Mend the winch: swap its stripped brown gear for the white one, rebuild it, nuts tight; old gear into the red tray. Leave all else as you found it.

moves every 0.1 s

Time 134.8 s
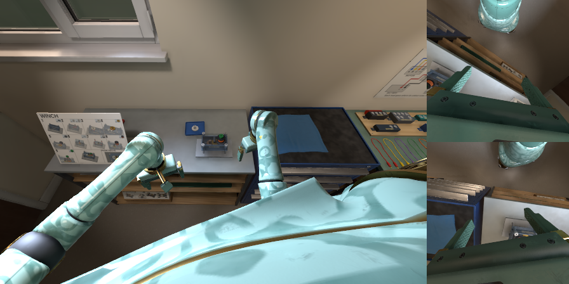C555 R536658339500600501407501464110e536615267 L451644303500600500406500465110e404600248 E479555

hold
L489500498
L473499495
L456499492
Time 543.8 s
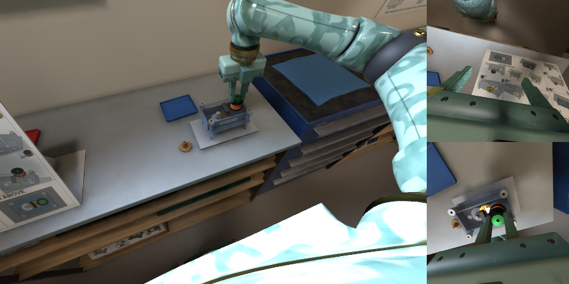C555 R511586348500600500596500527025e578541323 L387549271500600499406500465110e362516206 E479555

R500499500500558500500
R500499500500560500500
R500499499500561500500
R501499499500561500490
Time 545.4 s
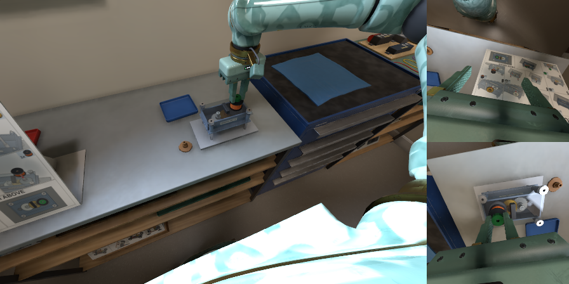C555 R511587347500600500410500455024e577522321 L387549270500600499406500465110e362515206 E479555

hold
hold
R500499500500524500500
R500499500500548500500
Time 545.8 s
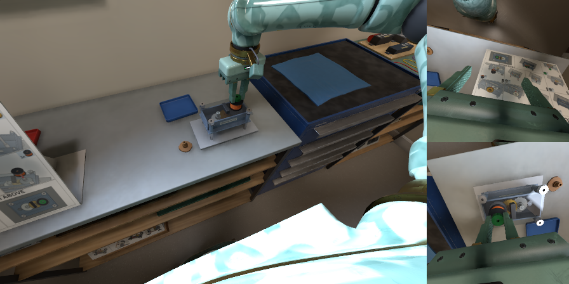C555 R511587347500600500406500465023e577521321 L387549271500600499406500465110e362515206 E479555

R500499500500558500500
R500499499500555501500
R500499499500537501490
R500499500500515500490
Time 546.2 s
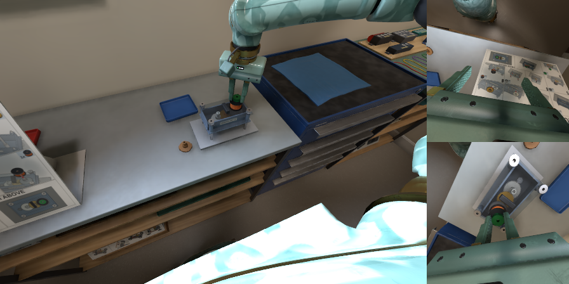C555 R511587347500600500406500534025e576516320 L387549271500600499406500465110e362515206 E479555

R500499500500504500490
hold
hold
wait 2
R500499500501501500510
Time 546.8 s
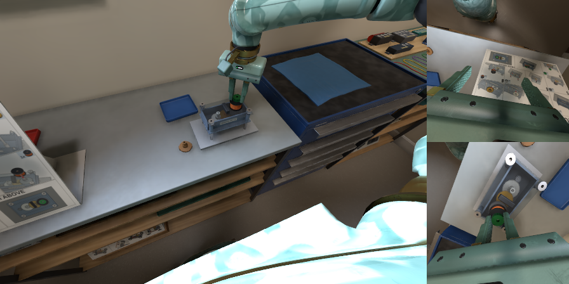C555 R511587347500600500407500537025e576516320 L387549271500600499406500465110e362515206 E479555

hold
R500500499500500500500
hold
R500495500
R500487500
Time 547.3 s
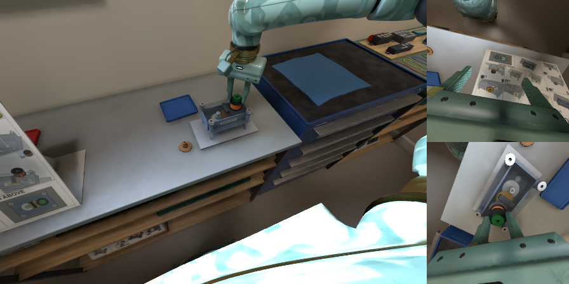C555 R511586347500600500407500537035e576516320 L387549270500600499406500465110e362515206 E479555

R491482494500490500500
R474483483500473500500
R459489474500458499500
R452499470500449499500
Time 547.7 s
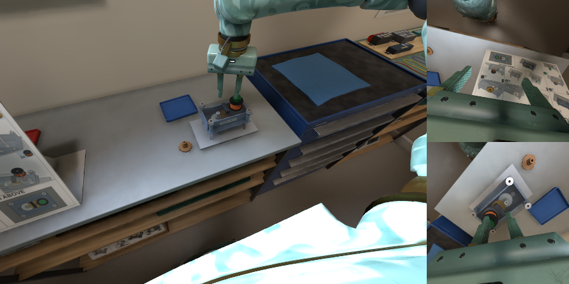C555 R503580343500600500401500512035e569513321 L387549271500600499406500465110e362515206 E479555

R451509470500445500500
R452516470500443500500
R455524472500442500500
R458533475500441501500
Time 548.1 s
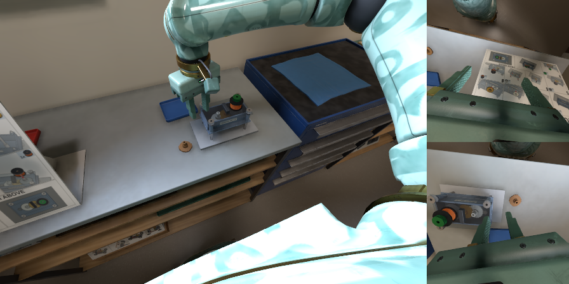C555 R483584330501600500424501435035e552521326 L387549271500600499406500465110e362515206 E479555

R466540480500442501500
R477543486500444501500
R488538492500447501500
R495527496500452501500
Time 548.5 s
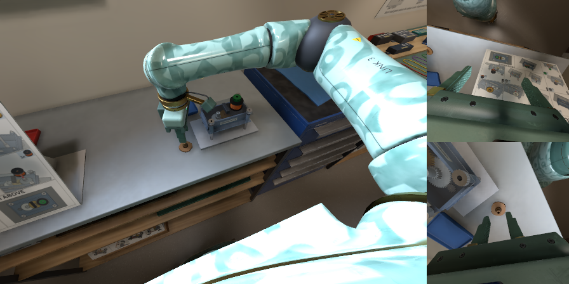C555 R470603323500600500508500400035e541539327 L387549270500600499406500465110e362515206 E479555

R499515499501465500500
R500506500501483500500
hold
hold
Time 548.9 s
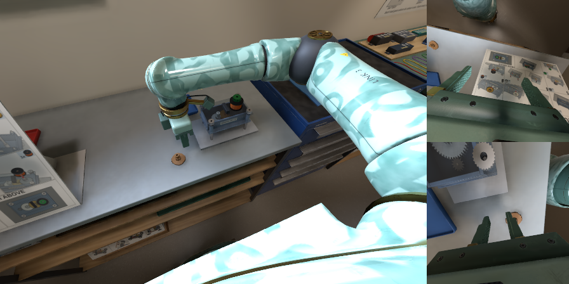C555 R469607323500600500539500408035e541544327 L387549271500600499406500465110e362515206 E479555

R496497487500500500487
R492495475
R490498472
R491502476500501500500
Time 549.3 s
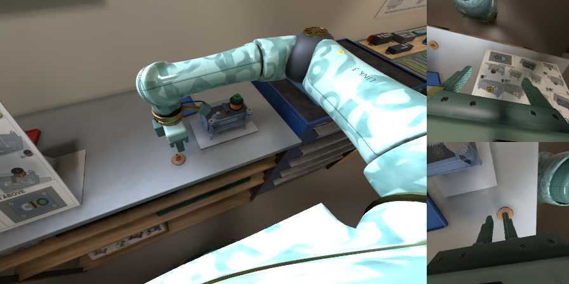C555 R466606315500600501539501408022e537543327 L387549271500600499406500465110e362516206 E479555

R495503485
hold
hold
hold
hold
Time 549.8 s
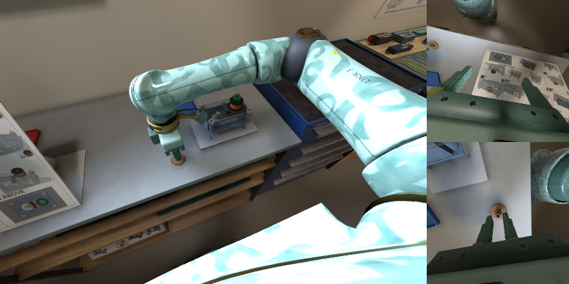C555 R465607311500600500538500408022e535543326 L387549271500600499406500465110e362515206 E479555

R500504499
R499509499
R499513499
R500513500
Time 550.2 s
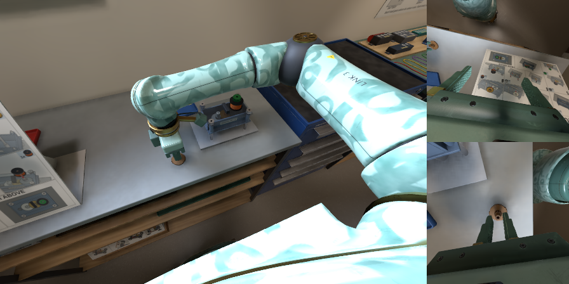C555 R465609311500600500538500408022e534545326 L387549271500600499406500465110e362515206 E479555

R501509499
hold
hold
hold
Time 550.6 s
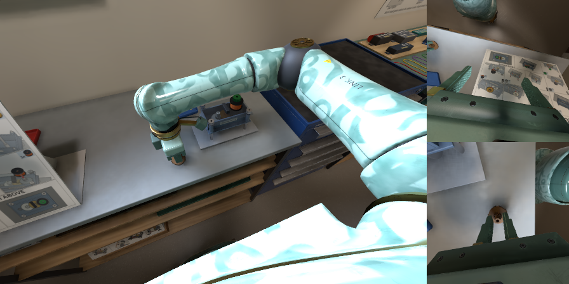C555 R465612311500600500538500408022e535547326 L387549271500600499406500465110e362515206 E479555

R500499500500500500486
hold
hold
hold
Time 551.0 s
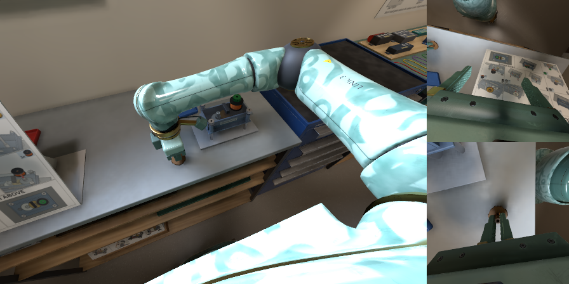C555 R465612311500600500538500408011e534547326 L387549271500600499406500465110e362516206 E479555

R500492499
R500477499500500500496
R500464500
R501458500499500500500
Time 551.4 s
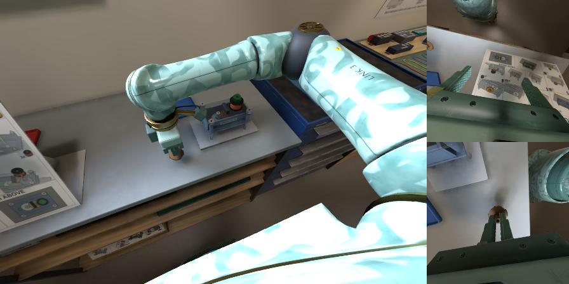C555 R465602311500600500538500408011e535541326 L387549271500600499406500465110e362515206 E479555

R501465500
R501482500
R500496500
hold
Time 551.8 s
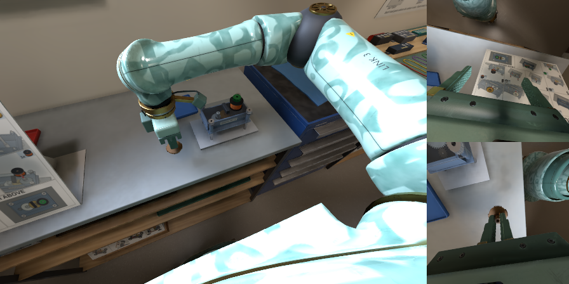C555 R465595311500600500538500408011e535534326 L387549271500600499406500465110e362516206 E479555

R500500499
R500498499 L501498499
R500494499e500492498 L501494499e501495499
R500489500501500500500e501484496 L500489499e501489498
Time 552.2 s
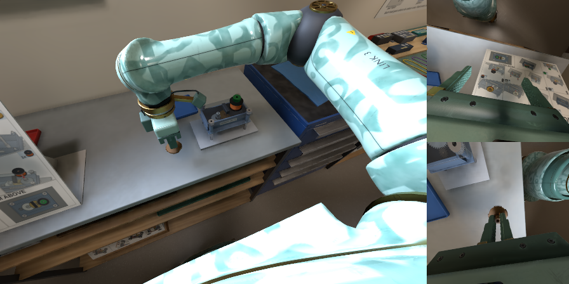C555 R465594311500600500538500408011e535534326 L387549271500600499406500465110e362516206 E479555

R501484499e501479494 L500484498e502484497
R501481499e502477493 L501481498e503480497
R500477500e502474493 L501477499e504476497
R500472500e502472493 L501473500e504474498
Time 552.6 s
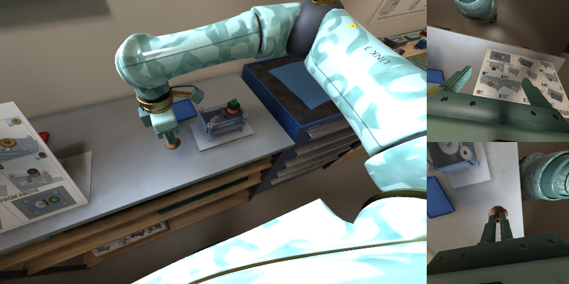C555 R463594314500600500539500408011e534531327 L386548273500600499406500465110e362514208 E479555

R501473499e502473493 L501474499501500500500e504475498
R501477499e502476493 L501477499e503477497
R500480500e501478494 L500479499e503477498
R500481500e501479494 L500480500e503478499
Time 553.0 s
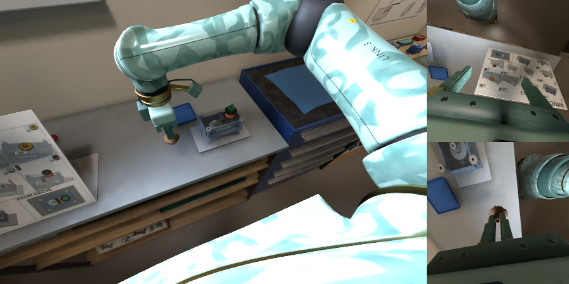C555 R462593318500600500539500408011e533530327 L385547277500600500406500465110e363513211 E479555

R500480500e501479494 L500480500e503478499
R500478499e501478494 L500478500e503477499
R500479499e501479495 L500479499e503477499
R500481500e501481495 L500481499e502479499
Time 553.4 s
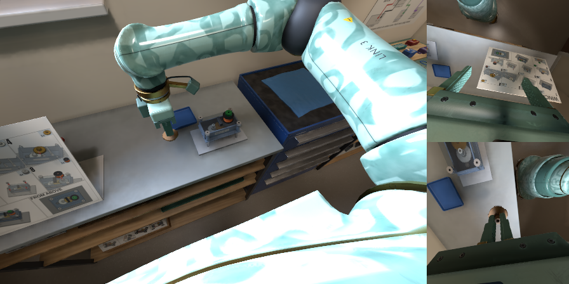C555 R461593321500600500539500408011e532531328 L383547280500600500406500465110e362513213 E479555

R500479500e502479495 L500479500e502478499
R500477500e502477495 L501477500e503476499
R501479500e501479495 L501479500e503477499
R501480500e501480496 L500480500e502478500
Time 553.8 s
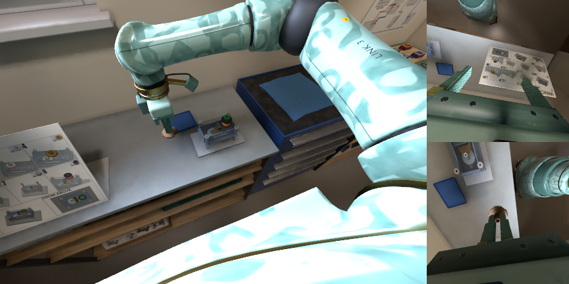C555 R460593324500600500539500408011e531531329 L382548283500600500406500465110e363513216 E479555

R500477500e501478496 L500477500e502477500
R500477500e501477496 L500477500e503476499
R500481499e501480496 L500481499e502479499
R501481499e501481497 L500481499e502479500
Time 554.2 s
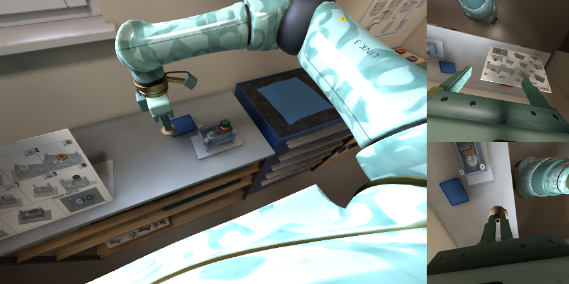C555 R459594326500600500539500408011e531531329 L381548285500600500406500465110e363512217 E479555

R500479500e501480497 L500479500500500500500e502478500
R500479500e501480497 L501478500e502478501
R500479500e500480497 L501479500e502478500
R500480500e501480497 L500480500e502478500
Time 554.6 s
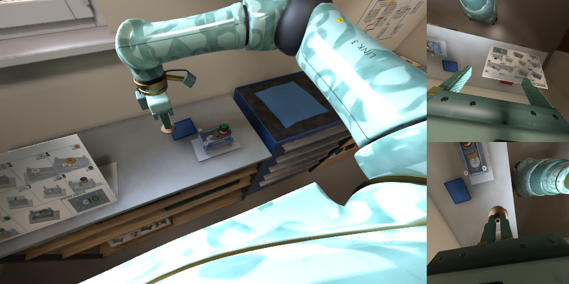C555 R458594328500600500539500408011e530531329 L381548287500600500406500465110e363512219 E479555

R500483499e500482498 L500483500e501480500
R500487499e500486498 L500487500e500483500
R501492500e501492499 L500492500e500489500
Re502498500 L500497500500500500500
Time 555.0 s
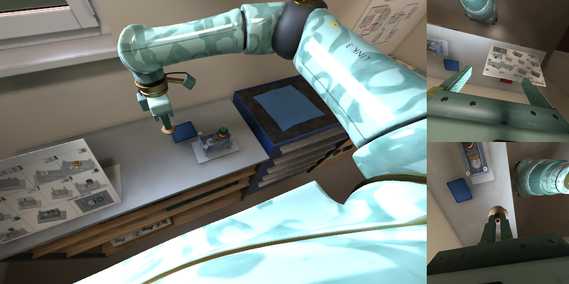C555 R458596329500600500538500408011e530532330 L380550289500600500406500465110e363512220 E479555

hold
hold
hold
hold
B500501501
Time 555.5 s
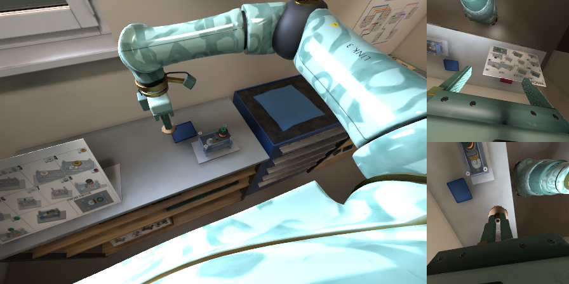C555 R458596329500600500538500408011e530532330 L380550288500600500406500465110e363511220 E479555

B501505508
B503513521
B505522535
B506530547
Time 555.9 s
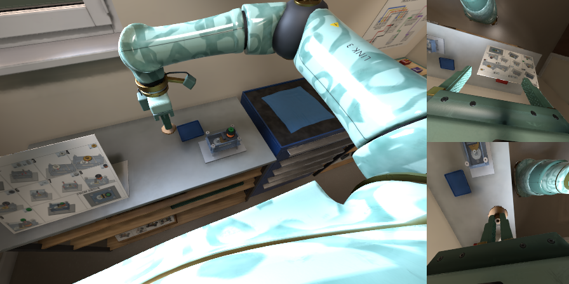C555 R458596329499600500539500408011e525532330 L380550288500600500406500465110e360511217 E479555

B507536557
B508542566
R500499499 B508546572
B508548575
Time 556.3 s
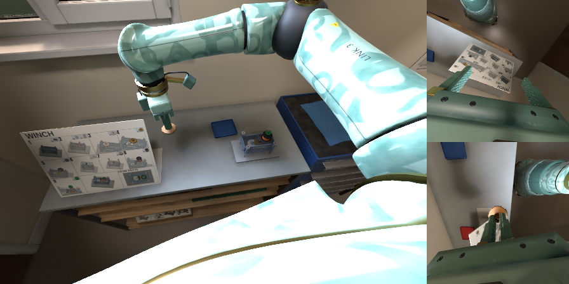C555 R458596329500600500538500408011e529532329 L380550288500600500406500465110e362511219 E479555

B508548576
B508547574
B508543568
B507537559
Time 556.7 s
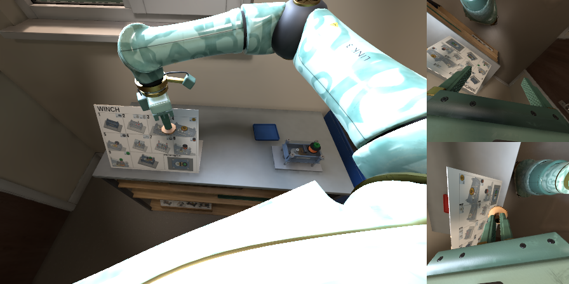C555 R458596329500600500539500408011e530532329 L380550289501600500406500465110e363511220 E479555

B506531549
B505524537
B503515523
hold
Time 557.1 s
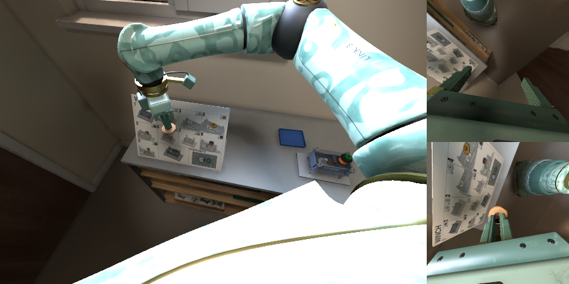C555 R458596329500600500538500408011e529532330 L380550289501600500406501465110e363512219 E479555

B502502504
B505502508
B509504514
B512507519
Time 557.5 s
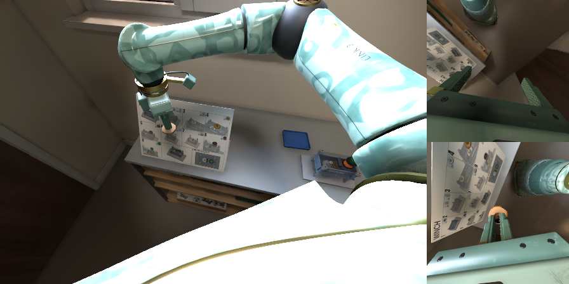C555 R458596329500600500538500408011e529532330 L380550288500600500406500465110e362511220 E479555

B515509525
B517510530
B520511534
B522513538
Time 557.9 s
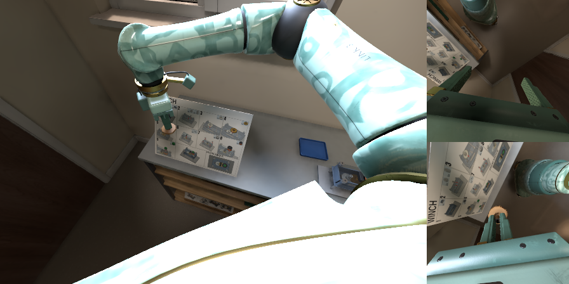C555 R458596329500600500539500408011e529532330 L380550289500600500406500465110e362511220 E479555

B524515542
B526516544
B527517546
B528517547
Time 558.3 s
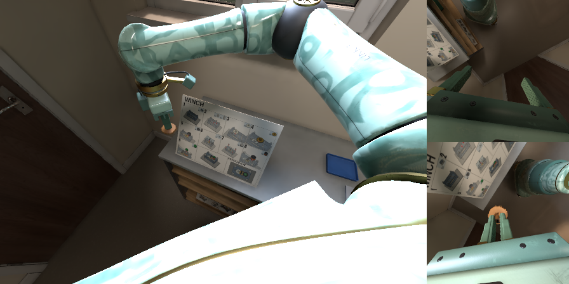C555 R458596329500600500539500408011e530532329 L380550288500600500406500465110e363511220 E479555

L501499499 B528517548
B528517548
B527517547
B526516545
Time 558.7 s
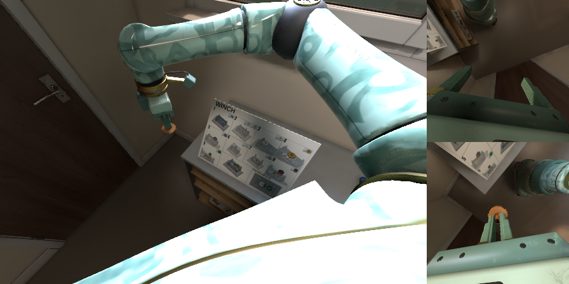C555 R458596329500600500539500408011e530532329 L380550288500600500406500465110e363511219 E479555

B525516543
B524515540
B522513537
B519511532
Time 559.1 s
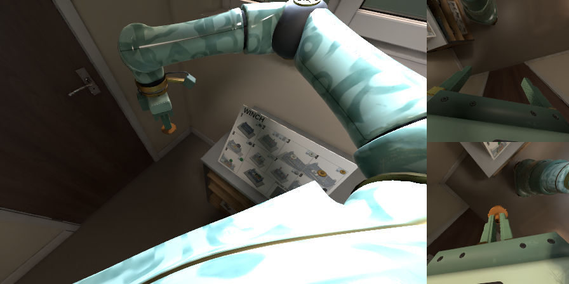C555 R458596329500600500538500408011e530532329 L380550288500600500406500465110e363511220 E479555

B516509527
B513508523
B510506518
B507504511
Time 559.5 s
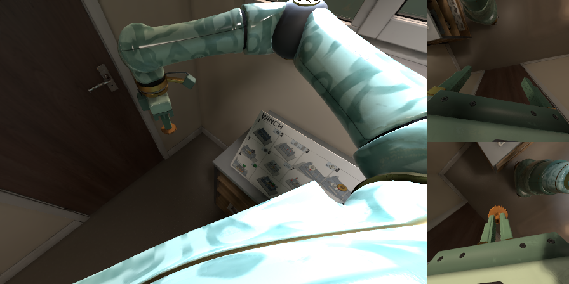C555 R458596329500600500539500408011e530532329 L380550288500600500406500465110e363511220 E479555

B503502505
hold
hold
hold
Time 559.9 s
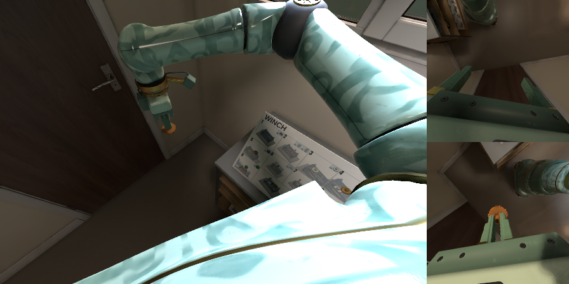C555 R458596329500600500538500408011e529532330 L380550288500600500406500465110e363511220 E479555

hold
hold
E489498
E463492
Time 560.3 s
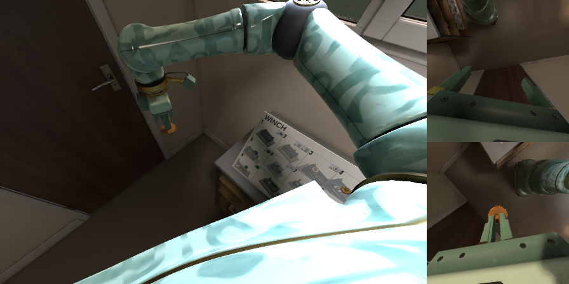C555 R458596329500600500539500408011e530532329 L380550288500600500406500465110e363511219 E479555

E429484
E397477
E377473
E374473
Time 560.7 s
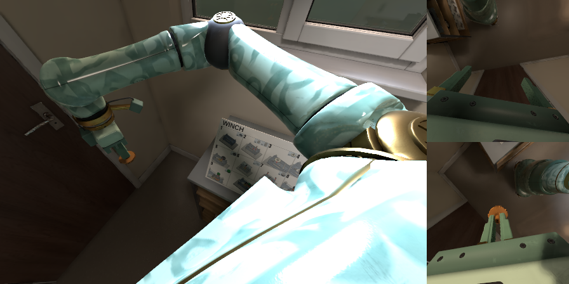C550 R424597308500600500570500428011e491534335 L367552243500600500426500433110e376513172 E457550

E387476
E416482
hold
hold
